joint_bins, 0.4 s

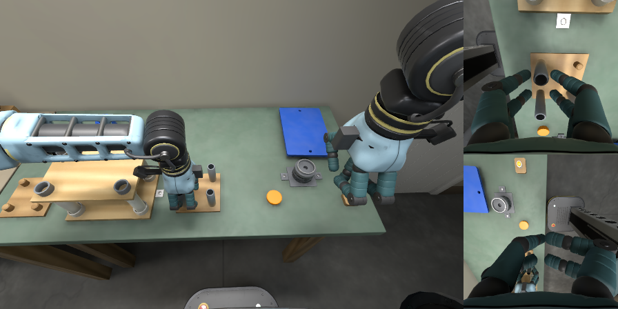R joints 125 67 -99 139 -64 95 72, 300 -199 242, 0 0 -100, -100 0 0, 0, tips 1 1 132, 19 13 105, -19 13 106, -19 -13 106. L joints 89 40 -101 122 -97 80 82, 367 99 68, 0 0 -100, 100 0 0, 28, tips 19 22 131, 19 -22 131, -19 -23 131, -19 23 131. Torso joints 703. Base. Camera 127 -3 555, 60 -2 -80, -4 -100 0

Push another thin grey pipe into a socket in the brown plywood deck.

128 128 128 128 128 128 128 0 128 128 128 128 128 128 128 128 128 128 128 128 128 128 128 128 128 128 127 36 128 126 128 128 131 128 128 131 127 128 125 127 128 128 128 128
